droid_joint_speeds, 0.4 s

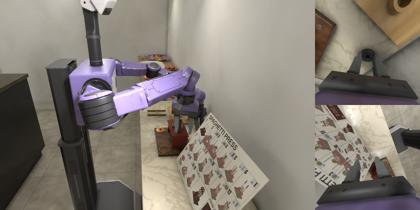R joints 151 73 40 118 -35 -112 6, 418 -332 261, 0 0 -100, -93 36 0, 44. L joints 87 12 66 53 -54 -68 -6, 640 68 22, 10 -18 -98, 88 48 0, 34. Torso joints 715. Base. Camera 229 -991 673, 12 90 -41, 99 -12 1

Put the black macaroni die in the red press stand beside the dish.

[0.00, 0.00, 0.00, 0.00, 0.00, 0.00, 0.00, 0.53, 0.00, 0.00, 0.00, 0.00, -0.01, 0.00, 0.00, 1.00, 0.000, 0.000, 0.000, 0.000]
